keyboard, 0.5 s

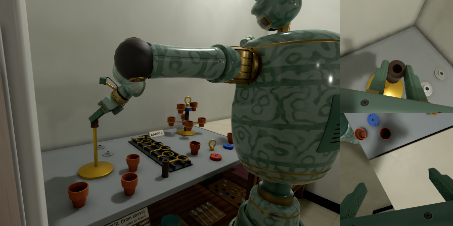R 466 -2 1201, 0 100 1, -50 -1 87, 110. L -292 175 727, -76 65 9, 11 -1 99, 28. Base. Camera 408, 1 20 98, 100 -4 0

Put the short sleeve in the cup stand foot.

L> f45 w1 x28
